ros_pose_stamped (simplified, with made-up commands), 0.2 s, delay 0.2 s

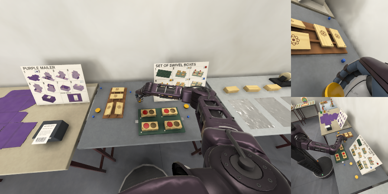R 579 -141 83, 0 0 -100, 96 29 0, 31, tips 13 16 104, 20 59 105, 5 59 105, -9 36 47, -18 35 43. Base. Camera 126 -28 645, 62 -22 -76, -33 -94 0
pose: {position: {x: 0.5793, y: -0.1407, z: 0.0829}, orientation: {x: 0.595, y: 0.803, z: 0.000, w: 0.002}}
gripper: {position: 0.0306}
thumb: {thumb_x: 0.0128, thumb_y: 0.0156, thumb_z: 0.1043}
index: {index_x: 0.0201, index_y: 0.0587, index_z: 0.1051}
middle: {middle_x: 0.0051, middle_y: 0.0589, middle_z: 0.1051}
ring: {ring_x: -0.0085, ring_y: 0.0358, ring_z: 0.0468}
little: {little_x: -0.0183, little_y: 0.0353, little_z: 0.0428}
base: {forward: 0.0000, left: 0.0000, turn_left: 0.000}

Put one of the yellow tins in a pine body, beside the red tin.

pose: {position: {x: 0.4964, y: -0.1952, z: 0.1004}, orientation: {x: 0.528, y: 0.849, z: 0.001, w: 0.000}}
gripper: {position: 0.0157}
thumb: {thumb_x: 0.0138, thumb_y: 0.0325, thumb_z: 0.1003}
index: {index_x: 0.0190, index_y: 0.0497, index_z: 0.1031}
middle: {middle_x: 0.0052, middle_y: 0.0509, middle_z: 0.1021}
ring: {ring_x: -0.0090, ring_y: 0.0352, ring_z: 0.0472}
little: {little_x: -0.0180, little_y: 0.0353, little_z: 0.0429}
base: {forward: -0.0001, left: 0.0000, turn_left: 0.000}
